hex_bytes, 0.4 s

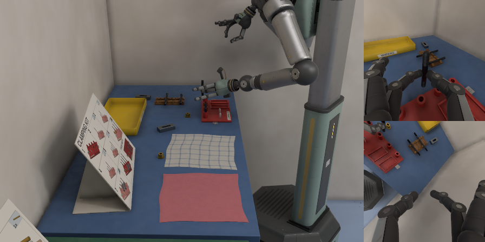R 244 541 2138, -59 80 7, -62 -51 60, 24, tips 0 -22 145, 23 103 129, 0 20 147, -23 100 131. L 97 735 1879, -82 31 49, 53 6 85, 5, tips 0 12 144, 23 -78 145, 0 -10 146, -23 -88 141. Base. Camera 1699, -1 43 90, 100 2 0

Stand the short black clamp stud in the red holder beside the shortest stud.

7FF8007FF800800800CDF8008008008008008008008008008008008006E98077B47D2851767FFF800800800800800800800800800800800800800800800
